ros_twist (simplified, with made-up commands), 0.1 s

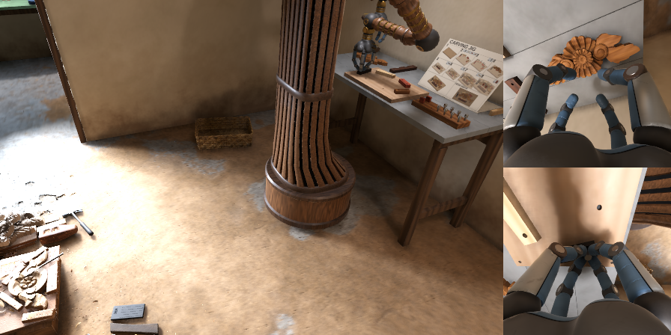R 390 158 62, 0 0 -100, -71 70 0, 11, tips 0 -14 178, 16 0 178, 0 16 178, -14 0 179. L 686 435 142, 0 0 -100, -44 90 0, 62, tips 0 41 179, 41 0 179, 0 -41 179, -41 0 178. Base. Camera -1059 -1568 808, 31 75 -58, 93 -37 1

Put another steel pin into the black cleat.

right_twist: {linear: {x: 0.000, y: 0.000, z: 0.000}, angular: {x: 0.00, y: 0.00, z: 0.00}}
right_gripper: {position: 0.000}
right_thumb: {thumb_x: 0.000, thumb_y: 0.000, thumb_z: 0.000}
right_index: {index_x: 0.000, index_y: 0.000, index_z: 0.000}
right_middle: {middle_x: 0.000, middle_y: 0.000, middle_z: 0.000}
right_ring: {ring_x: 0.000, ring_y: 0.000, ring_z: 0.000}
left_twist: {linear: {x: 0.000, y: 0.000, z: 0.000}, angular: {x: 0.00, y: 0.00, z: 0.00}}
left_gripper: {position: 0.062}
left_thumb: {thumb_x: 0.000, thumb_y: 0.000, thumb_z: 0.000}
left_index: {index_x: 0.000, index_y: 0.000, index_z: 0.000}
left_middle: {middle_x: 0.000, middle_y: 0.000, middle_z: 0.000}
left_ring: {ring_x: 0.000, ring_y: 0.000, ring_z: 0.000}
cmd_vel: {linear: {x: 0.000, y: 0.000}, angular: {z: 0.00}}
